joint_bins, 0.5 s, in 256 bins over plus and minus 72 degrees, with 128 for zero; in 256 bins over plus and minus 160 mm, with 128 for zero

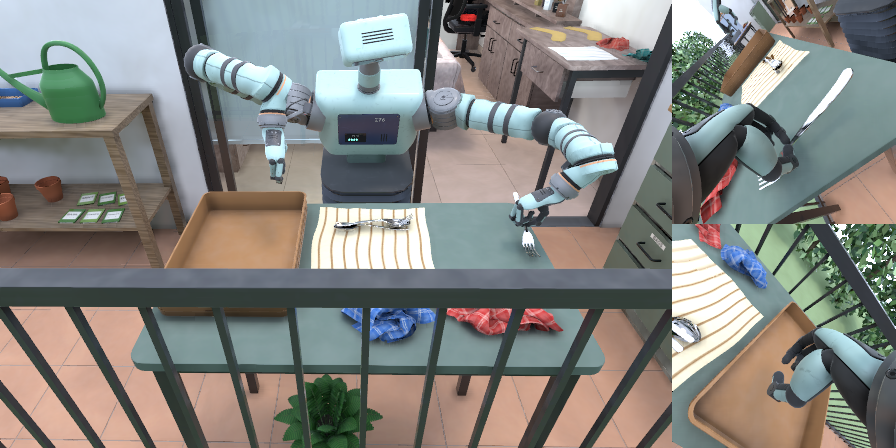R joints 155 81 -113 111 -105 83 -147, 559 -213 972, -13 0 -99, 99 0 -13, 7, tips 15 25 91, 15 54 92, 6 36 62. L joints 86 79 -50 70 159 -109 -37, 603 353 863, 0 0 -100, -6 100 0, 0, tips 15 -29 91, 17 -44 92, 6 -37 54. Torso joints 81. Base. Camera 1416 -46 1468, -81 -4 -59, -3 100 -2

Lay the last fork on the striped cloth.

128 128 128 128 128 128 128 25 128 128 128 128 128 128 128 128 128 129 130 129 136 125 134 135 0 128 128 128 128 128 128 128 128 128 128 128 128 128
